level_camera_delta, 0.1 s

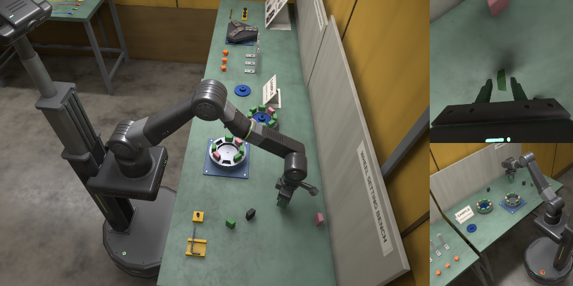R 274 1039 564, 0 100 0, -45 0 -89, 40. Base. Camera 1949, 0 77 64, 100 0 0

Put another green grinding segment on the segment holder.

R500510500500500500500 B500500500
